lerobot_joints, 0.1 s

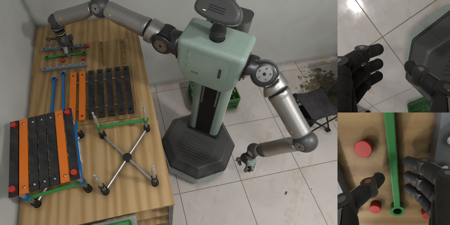R joints 2 107 -69 49 -40 52 -153, 125 -883 878, -1 0 -100, -81 -59 0, 26, tips 0 -22 145, 23 22 147, 0 22 147, -23 22 147. L joints 40 55 -131 95 -4 -31 -155, 154 354 461, 0 0 -100, 0 -100 0, 30, tips 0 25 145, 23 -23 146, 0 -23 146, -23 -23 146. Torso joints 682. Base. Camera 921 197 2050, -48 -24 -84, -44 90 0
{"right_j1.pos": 2.4, "right_j2.pos": 106.6, "right_j3.pos": -68.6, "right_j4.pos": 49.2, "right_j5.pos": -39.6, "right_j6.pos": 51.9, "right_j7.pos": -152.9, "right_grip.pos": 21, "right_thumb_x.pos": 0.0, "right_thumb_y.pos": -22.3, "right_thumb_z.pos": 145.1, "right_index_x.pos": 23.0, "right_index_y.pos": 21.9, "right_index_z.pos": 146.8, "right_middle_x.pos": 0.0, "right_middle_y.pos": 21.8, "right_middle_z.pos": 147.2, "right_ring_x.pos": -23.0, "right_ring_y.pos": 21.7, "right_ring_z.pos": 146.8, "left_j1.pos": 40.3, "left_j2.pos": 54.9, "left_j3.pos": -131.5, "left_j4.pos": 94.7, "left_j5.pos": -4.4, "left_j6.pos": -30.7, "left_j7.pos": -155.2, "left_grip.pos": 24, "left_thumb_x.pos": 0.0, "left_thumb_y.pos": 24.7, "left_thumb_z.pos": 144.8, "left_index_x.pos": 23.0, "left_index_y.pos": -23.0, "left_index_z.pos": 146.3, "left_middle_x.pos": 0.0, "left_middle_y.pos": -23.0, "left_middle_z.pos": 146.3, "left_ring_x.pos": -23.0, "left_ring_y.pos": -23.0, "left_ring_z.pos": 146.3, "t1.pos": 682.2, "forward.pos": 0.0, "left.pos": 0.0, "turn_left.pos": 0.0}

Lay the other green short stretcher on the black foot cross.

{"right_j1.pos": 1.8, "right_j2.pos": 106.4, "right_j3.pos": -69.9, "right_j4.pos": 50.2, "right_j5.pos": -35.8, "right_j6.pos": 51.5, "right_j7.pos": -149.9, "right_grip.pos": 13, "right_thumb_x.pos": 0.0, "right_thumb_y.pos": -17.6, "right_thumb_z.pos": 144.2, "right_index_x.pos": 23.0, "right_index_y.pos": 18.9, "right_index_z.pos": 146.4, "right_middle_x.pos": 0.0, "right_middle_y.pos": 17.7, "right_middle_z.pos": 146.5, "right_ring_x.pos": -23.0, "right_ring_y.pos": 18.7, "right_ring_z.pos": 146.3, "left_j1.pos": 40.3, "left_j2.pos": 54.9, "left_j3.pos": -131.5, "left_j4.pos": 94.6, "left_j5.pos": -4.3, "left_j6.pos": -30.6, "left_j7.pos": -155.3, "left_grip.pos": 24, "left_thumb_x.pos": 0.0, "left_thumb_y.pos": 24.4, "left_thumb_z.pos": 144.2, "left_index_x.pos": 23.0, "left_index_y.pos": -23.2, "left_index_z.pos": 146.2, "left_middle_x.pos": 0.0, "left_middle_y.pos": -23.2, "left_middle_z.pos": 146.2, "left_ring_x.pos": -23.0, "left_ring_y.pos": -23.2, "left_ring_z.pos": 146.2, "t1.pos": 682.4, "forward.pos": -0.1, "left.pos": 0.0, "turn_left.pos": 0.0}
